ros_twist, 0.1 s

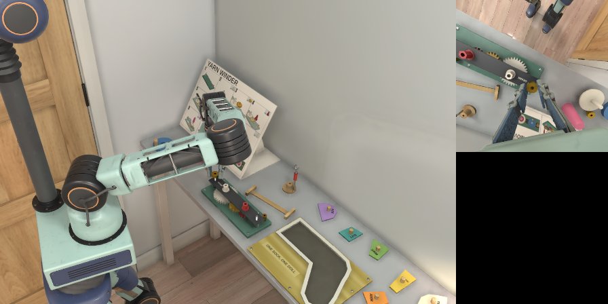R 447 231 87, 0 1 -100, -83 56 1, 26. Base. Camera 23 -921 1176, 29 72 -63, 93 -38 0

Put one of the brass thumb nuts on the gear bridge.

twist: {linear: {x: 0.000, y: 0.000, z: -0.013}, angular: {x: 0.00, y: 0.00, z: 0.00}}
gripper: {position: 0.018}
cmd_vel: {linear: {x: 0.000, y: 0.000}, angular: {z: 0.00}}
